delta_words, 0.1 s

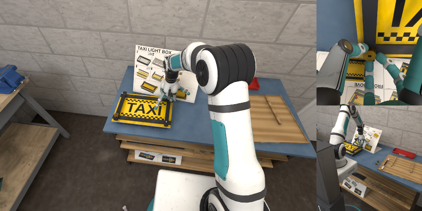R 67 710 589, 0 100 0, -47 0 88, 23, tips 0 -16 146, 112 -36 130, 12 16 146, -12 18 146, -112 -36 130. Base. Head 8 53. Camera 796, 0 80 60, 100 0 0

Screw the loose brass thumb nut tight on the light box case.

R left 1 up 1 away 1 cw 18 close 17t500515492i494502505m492489493r508488494l506502505 B500500500 E500500
